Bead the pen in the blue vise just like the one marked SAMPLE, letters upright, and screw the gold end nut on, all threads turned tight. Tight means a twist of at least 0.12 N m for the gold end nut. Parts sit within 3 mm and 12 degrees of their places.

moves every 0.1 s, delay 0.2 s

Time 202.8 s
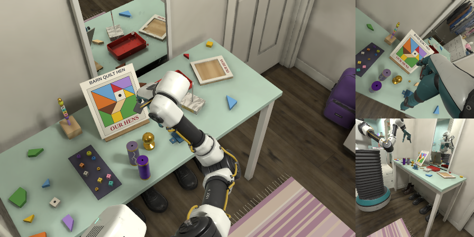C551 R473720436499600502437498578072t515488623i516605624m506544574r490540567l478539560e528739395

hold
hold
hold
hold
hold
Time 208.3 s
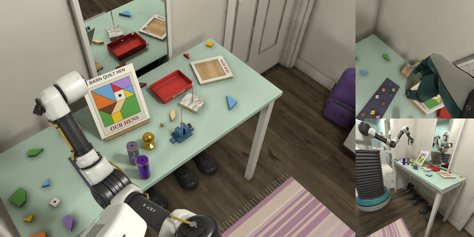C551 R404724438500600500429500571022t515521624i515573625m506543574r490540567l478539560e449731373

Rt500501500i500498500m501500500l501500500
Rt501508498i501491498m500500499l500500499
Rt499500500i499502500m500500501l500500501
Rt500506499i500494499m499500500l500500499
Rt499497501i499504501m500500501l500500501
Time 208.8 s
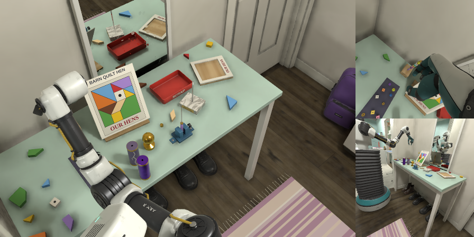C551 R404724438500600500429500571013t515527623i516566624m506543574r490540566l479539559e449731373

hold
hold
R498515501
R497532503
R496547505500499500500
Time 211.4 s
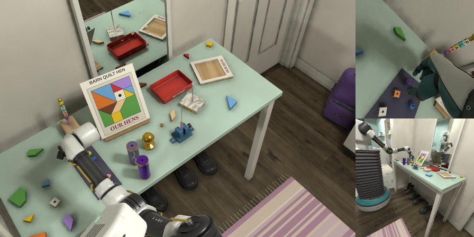C551 R398794446500600500427500568016t515525624i515569625m506543574r490540566l478539560e460754366

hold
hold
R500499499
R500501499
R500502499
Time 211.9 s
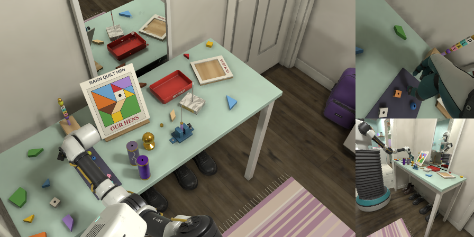C551 R398794447500600500427500568017t515524624i515569625m506543574r490540566l478539560e461754366

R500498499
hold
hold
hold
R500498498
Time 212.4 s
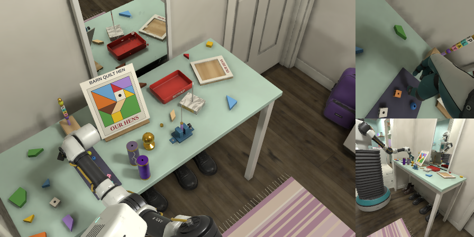C551 R398794447500600500427500568017t515524624i515569625m506543574r490540566l478539560e461753366

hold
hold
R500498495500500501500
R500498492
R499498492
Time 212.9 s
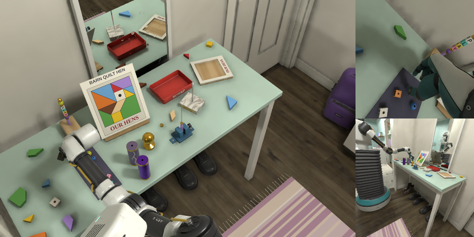C551 R398794446500600500427500568017t515524624i515569625m506543574r490540566l478539560e461754365

R499498496
hold
Rt500504500i500497500
Rt500506500i500496500
Ri500496500
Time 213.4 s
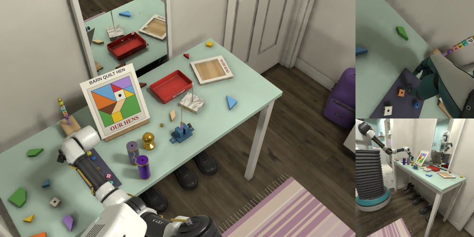C551 R398794445499600500427500568017t515524624i515569625m506543574r490540566l478539560e461755364

R500498498t500505500i500496500
Rt500504500i500496500
Rt500504500i500495500
Rt500504500i500495500
Rt500504500i501495500
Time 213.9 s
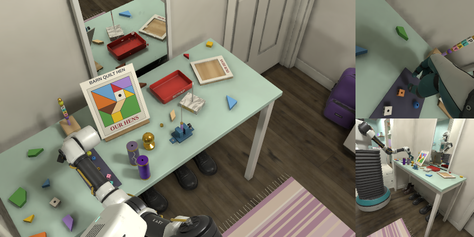C551 R398794444499600500427500568005t515533624i515562625m506543574r490540566l478539560e461755364

Rt500504500i501495500
Rt500504500i501495500
Rt500504500i500495500
Rt500504500i500495500
Rt500504500i500496500
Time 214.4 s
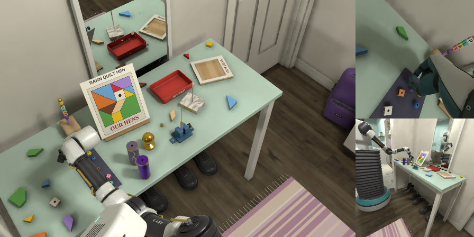C551 R398794444499600500427500568000t515538624i516555626m506543574r490540566l478539560e461755364

Rt500502499i501496499l501500499
Rt501508497i502491497m500500497r500500498l501500498
Rt500507498i501493498r500500497l501500497
Rt500506499i500495499m500500497r500500497
Rt500505499m500500497
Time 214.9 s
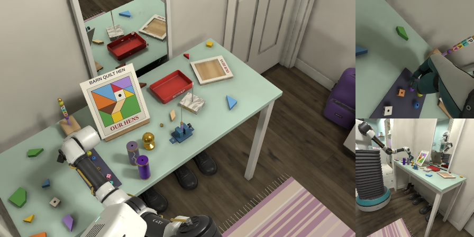C551 R398794444499600500427500568000t515541624i517552626m506543572r490540564l479539558e461755364

Rt500502499i500498499m500500499
Rt500494500i499508501m500500502r500500501l500500501
Rt500488500i498516501m500500504r500500502l500500502
Rt500488499i498519501m500500504
Rr500500502l500500502
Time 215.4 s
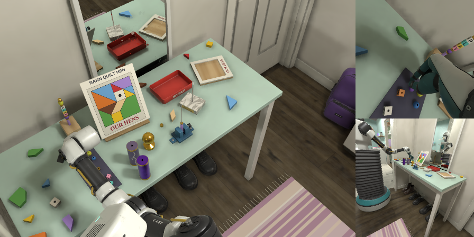C551 R398794444499600500427500568003t515533625i516559627m506543573r490540564l479539558e461755364

Rt500496500i499505499
Ri500500499r500500501
hold
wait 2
R500486499
R500475499500498500500
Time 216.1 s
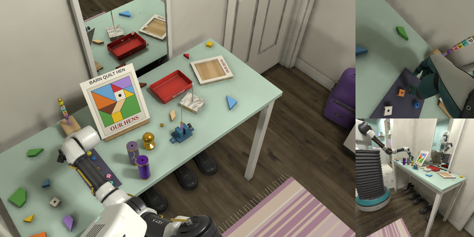C551 R398794444499600500427500568013t515526625i515567625m506543575r490540566l478539560e461755364

R500474499500496500500
R500484499500494499500
R500492499
hold
hold
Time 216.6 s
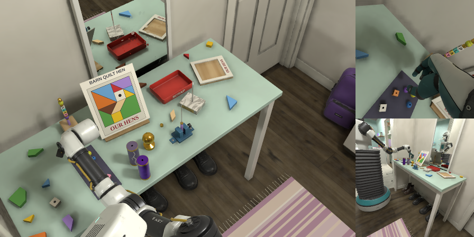C551 R398785445500600500423500563013t515526625i515567625m506543575r490540566l478539560e460753366

R506498496500503500500
R511498494500507500500
R513499494500507500500
R510499495500506500500
R506498497500504500500
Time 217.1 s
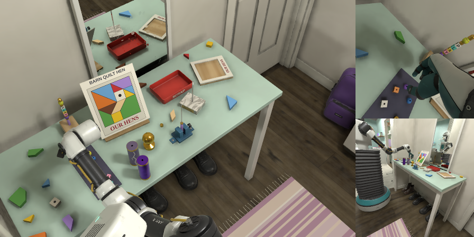C551 R401785443500600500427500568013t515526625i515567625m506543575r490540566l478539560e461756363

hold
R500498498
hold
R500501498
R499510498
R499519498500499500500
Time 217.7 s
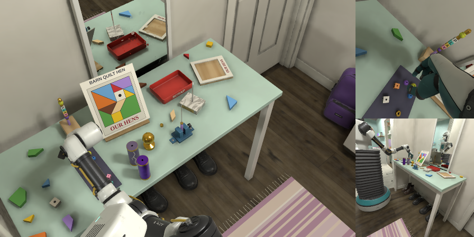C551 R403785443500600500430500571013t515526625i515567625m506543575r490540566l478539560e462757362

R500520498
R500515499
R500507499
hold
hold
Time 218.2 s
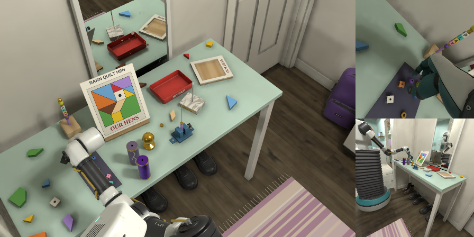C551 R402794442500600500429500570013t515526625i515567625m506543575r490540566l478539560e463759361

Rt500506500i500496500
hold
Rt500506500i500496500
Rt500506500i500496500
Rt500505500i500496500
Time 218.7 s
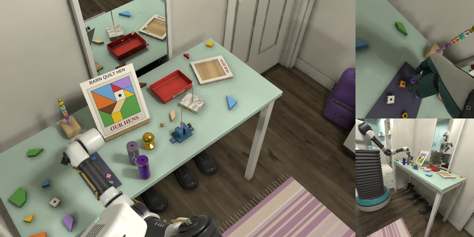C551 R403794442500600500429500570006t515532625i515563625m506543575r490540566l478539560e463759361

Rt500505500i500496500
Rt500505500i500495500
Rt500505500i500495500
Rt500506500i500495500
Ri501494500
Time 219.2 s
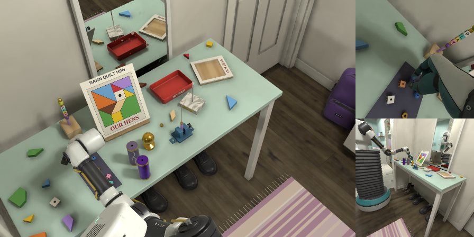C551 R403794442500600500429500570000t515539625i516557626m506543575r490540566l478539560e463759361

Rt500504499i500497499
Rt501508497i502492497m500500497r500500498l500500498
Rt501505498i501495498r500500497l501500497
Rt501505499m500500497
Rt500505499m500500497r500500497l501501498
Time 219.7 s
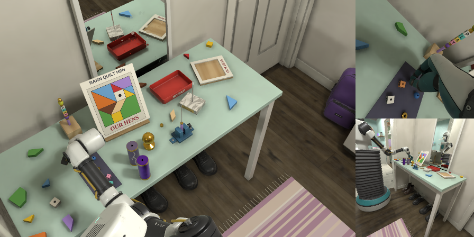C551 R402794442500600500429500570000t515543624i517554626m506543572r490540564l479539558e463759361

Rt500505499
Rt500500499i500499499m500500499r500501500
Rt500491500i499507500m500500503r500500502l500500502
Rt501485500i499512500m500500504l500499503
Rt501485500r500500502
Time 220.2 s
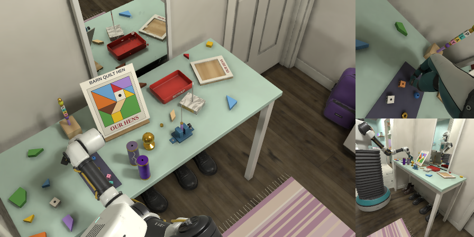C551 R403794442500600500429500570000t515539625i516557625m506543571r490540563l479540557e463759361

Rt500490500m500500502r500500502
Rr500500502l500500501
hold
hold
hold
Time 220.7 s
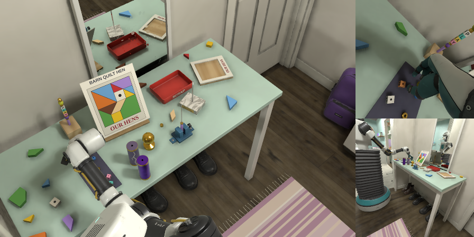C551 R403794442500600500429500570013t515527625i515566626m506543574r490540566l479539559e463759361

hold
hold
R500488498
R500479498
R500475499
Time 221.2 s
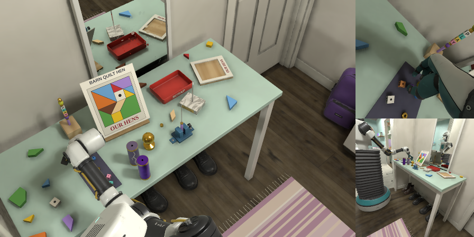C551 R403793442500600499429500570013t515527625i515566626m506543574r490540566l479539560e463759361

R500481499
R500488499
hold
hold
hold
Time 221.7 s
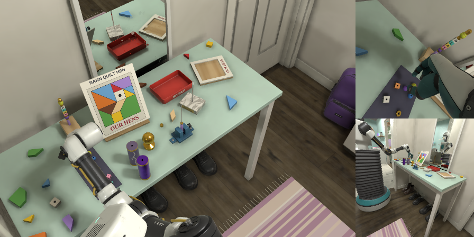C551 R403785442500600500429500570013t515527625i515566626m506543574r490540566l479539560e462757362

R510505493
R519512489
R519517490500500499500
R510514495
R503509497
R501503498
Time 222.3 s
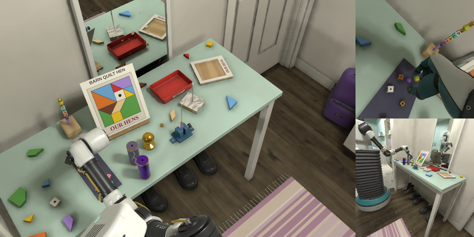C551 R409791439500600500429500570013t515527625i515566626m506543574r490540566l479539560e467763358

hold
hold
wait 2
R500498500
hold
hold
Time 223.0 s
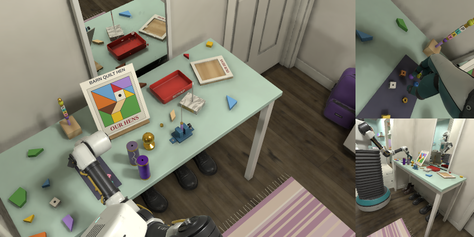C551 R409793439501600500429501570013t515527625i515566626m506543574r490540566l479539560e467764358

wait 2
R500500499
R500501499
R500502498
R500501498
R500498499i499501500
hold
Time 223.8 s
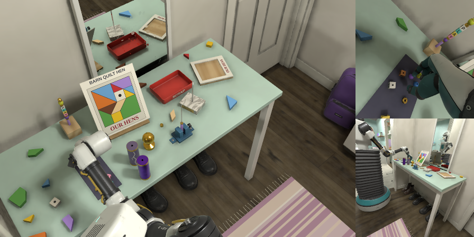C551 R409793439500600500429500570013t515527625i515566626m506543574r490540566l479539560e467764358

hold
hold
hold
hold
R501498498
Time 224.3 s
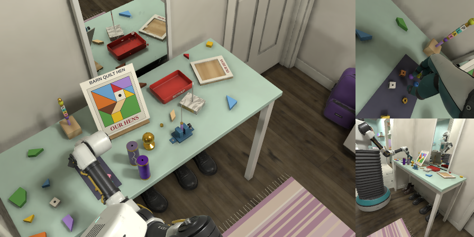C551 R409793440501600500429501570013t515526625i515566626m506543574r490540566l479539560e467764358

R502499497
R503499496
R503498496
R503499496
R504499496
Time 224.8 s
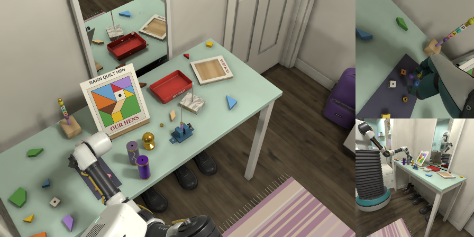C551 R410793439500600500429500570014t515526625i515567626m506544574r490540566l479539560e468764357

R504500496
R504500497i501499500
R502500497
hold
Ri500501500
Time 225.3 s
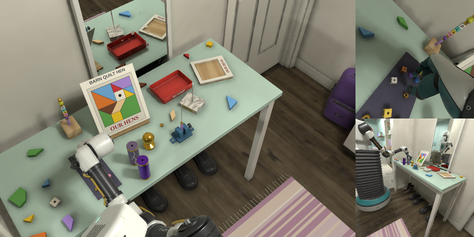C551 R412793438500600500429500570013t515526625i515566626m506543574r490540566l479539560e469766356

Ri500501499
R499498499
R496491502i499502500
R492484506
R490484508501500501500i499501501
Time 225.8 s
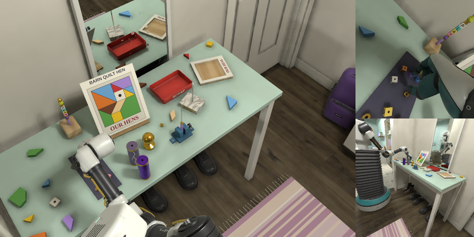C551 R412793437501600500429501570013t515526625i516566625m506543574r490540566l479539560e468765357

R490490507i500499500
R494495504
R497496502
hold
hold
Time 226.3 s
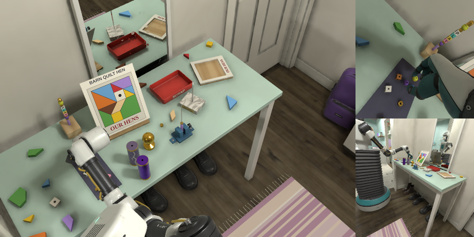C551 R408789441500600500429500570014t515526625i515567625m506543574r490540566l479539560e466761360

R501509497
R501519496
R501521497
R500513499
R500507499
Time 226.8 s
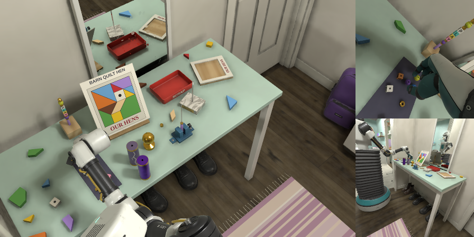C551 R408794441500600500429500570014t515526625i515567625m506543574r490540566l479539560e467763359

hold
hold
Rt500506499i500496500
Rt500506500
Ri500496500
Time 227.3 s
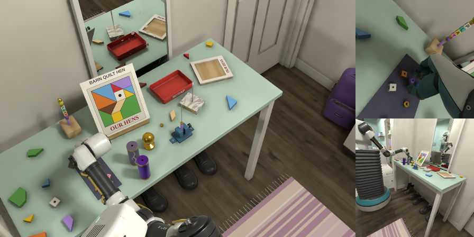C551 R408797441500600500429500570013t515526625i515567625m506543574r490540566l479539560e467763359

Rt500506499i500496500
Rt500508499i500496500
Rt500508499i500495500
R499500499500500500500i500495500
Rt500508499i500495500
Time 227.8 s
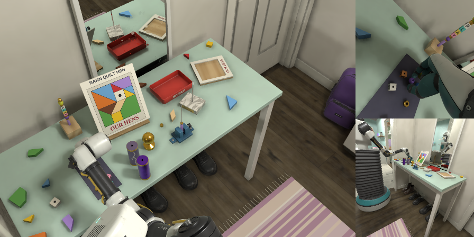C551 R408797441500600500429500570007t515529625i516560625m506543574r490540566l479539560e467763359

Rt500505499i500499500
Rt501509498i501495498m500500499r500500499l500500499
Rt501511497i501493497m500500497r500500497l501500497
Rt501512497i501492498
Rm500500497r500500497
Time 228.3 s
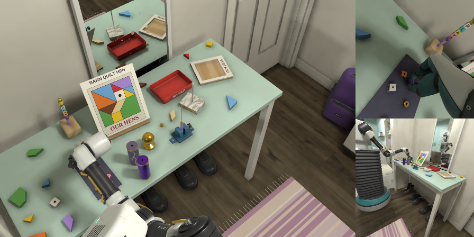C551 R408797441500600500429500570004t515531625i516557625m506544574r490540565l478539559e467763359

Rm500500497r500500497l500500498
R500500498m500500497l500500498
R501498499m500500497r500500497l500500498
R503485501m500500497l501501498
R509471504500501500500
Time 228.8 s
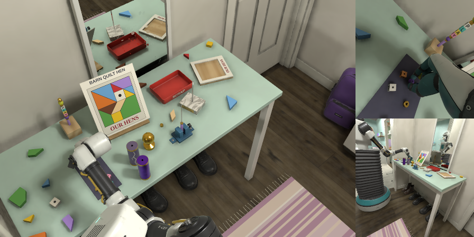C551 R408797441500600500429500570002t515533625i516556626m507544569r490540561l479539555e467763359

R520463511i501493497m500500497r500501498l500501498
R532465517500501500500
R539467522500502500500
R540469523t501508498m500501499r499501499l500501499
R539470523500502499500
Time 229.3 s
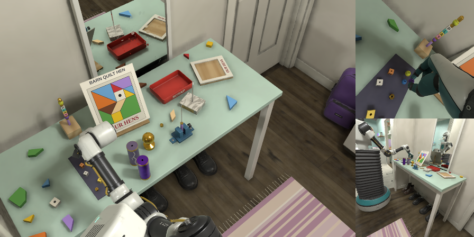C551 R418783447500600500430500572001t515534625i516557625m507544565r490541558l479540553e473762367

R540469523500502499500
R541470521500502500500
R543472520500502500500
R545473518500502500500
R545474517
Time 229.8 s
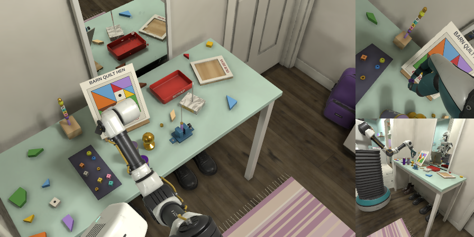C551 R439768459500600500433500574002t515534625i516557625m507545564r490541557l478541552e488758380

R547475516500502500500
R547476515500502500500
R548478513500502500500
R549479511500502500500
R550480510500502500500
